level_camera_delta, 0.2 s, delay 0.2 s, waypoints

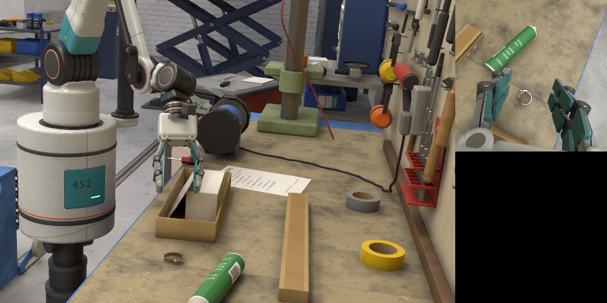R -79 430 1272, 10 78 -61, -99 1 -16, 70. Camera 1514, 2 27 96, 100 -7 0

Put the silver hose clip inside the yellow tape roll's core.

R499539501501500500499
